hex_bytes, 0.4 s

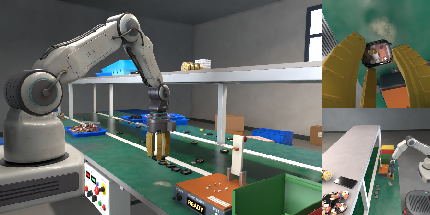R -8 267 964, 0 100 0, 83 0 56, 43. Camera 377, 0 8 100, 100 -1 0

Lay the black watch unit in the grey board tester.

36E92C72080B7FF83C9A9
